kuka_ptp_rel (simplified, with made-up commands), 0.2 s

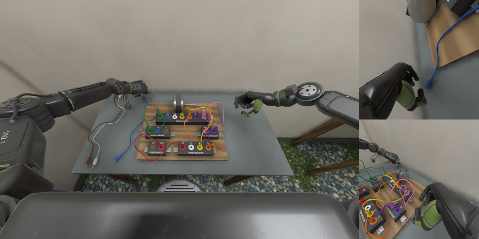R joints 79 79 -94 104 128 -42 -10, 429 -263 152, -25 54 -80, 91 40 -1, 12, tips 17 28 106, 17 66 108, 6 44 74, -10 41 66, -21 39 60. L joints 74 42 -98 70 86 -21 -48, 654 235 36, 49 21 -85, -41 91 -1, 12, tips 17 -27 106, 17 -67 107, 6 -43 74, -10 -40 66, -21 -39 59. Torso joints 431. Base. Head 0 56. Camera 94 -1 587, 56 0 -83, 0 -100 0

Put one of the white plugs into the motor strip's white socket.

R: GRIP(11.9)
L: PTP_REL {A1 0.46, A2 0.24, A3 0.06, A4 0.57, A5 -0.50, A6 -0.47, A7 0.72}
L: GRIP(11.8)
